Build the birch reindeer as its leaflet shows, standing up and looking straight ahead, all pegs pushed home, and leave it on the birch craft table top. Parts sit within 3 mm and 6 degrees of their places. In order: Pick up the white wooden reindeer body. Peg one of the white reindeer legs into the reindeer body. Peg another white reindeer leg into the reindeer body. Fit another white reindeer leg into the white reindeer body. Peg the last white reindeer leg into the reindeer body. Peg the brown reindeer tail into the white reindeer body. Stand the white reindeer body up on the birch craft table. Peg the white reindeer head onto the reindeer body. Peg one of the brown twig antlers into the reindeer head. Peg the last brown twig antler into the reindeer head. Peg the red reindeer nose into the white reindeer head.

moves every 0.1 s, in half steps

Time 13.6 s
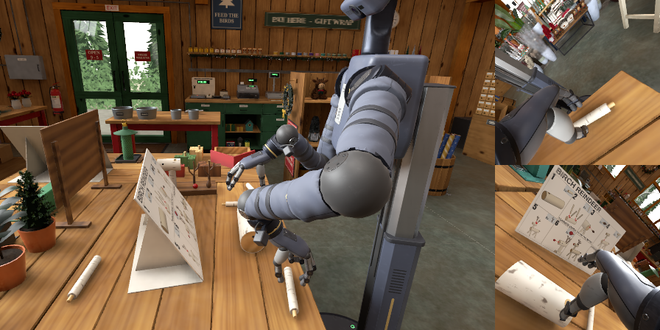C519 R503599474490599499401490488096t515488623i521606624m504606625r487607622l472604602e580594530 L532625398500600500400500503038t515480625i523427626m506427625r490460566l479461560e540537344

R520576495501512469500
R509554499501506486500
R501520502500502496500
hold
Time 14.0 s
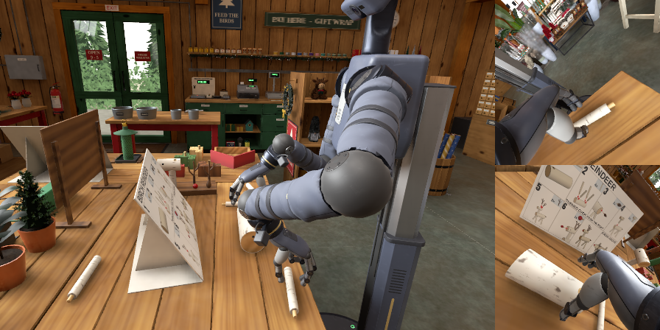C519 R506608473500600500400500492096t515488623i521606624m504606625r487607622l472604602e582594527 L532625398500600500400500502038t515480625i523427626m506427625r490460566l479461560e540537344

hold
hold
hold
R501522502
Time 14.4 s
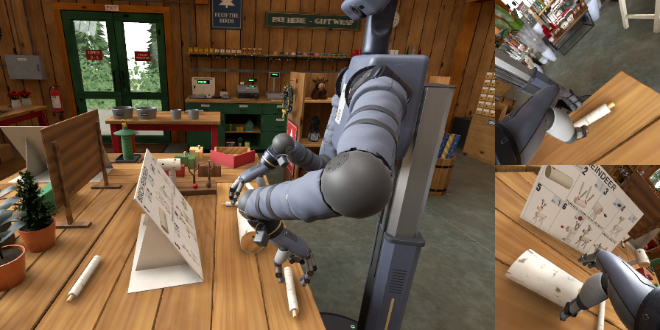C519 R505609473500600500400500491096t515488623i521606624m504606625r487607622l472604602e582594527 L532625398500600500400500502038t515480625i523427626m506427625r490460566l479461560e540537344

R501542502
R501548502
R501544502
R501544502
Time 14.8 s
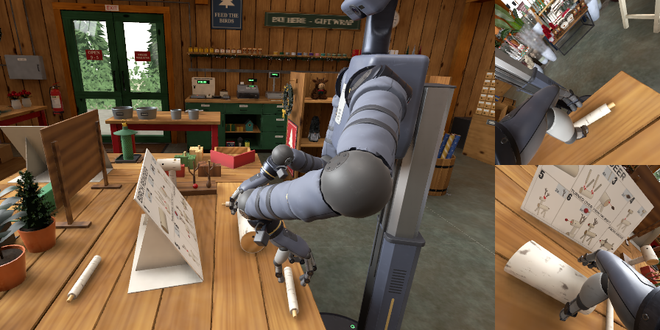C519 R506619474500600500400500491096t515488623i521606624m504606625r487607622l472604602e586595529 L532625398500600500400500502038t515480625i523427626m506427625r490460566l479461560e540537344

R500542500
R500540500
R500540500
R501542502
